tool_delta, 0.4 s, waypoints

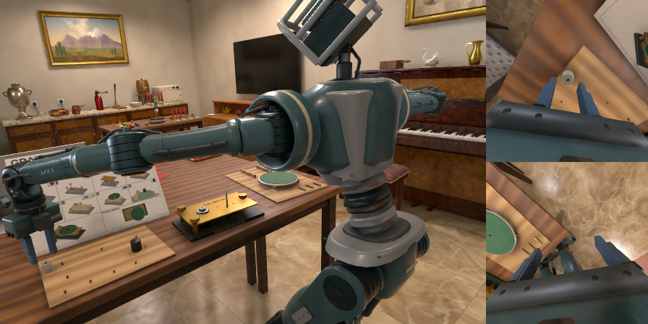R 391 297 1227, 0 100 0, 100 0 7, 101. L -533 412 688, 0 100 -1, 44 1 90, 40. Base. Camera 1272, -2 28 96, 100 6 0

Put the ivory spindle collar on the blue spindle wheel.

R500500500 L502502530500500500500 B500500500
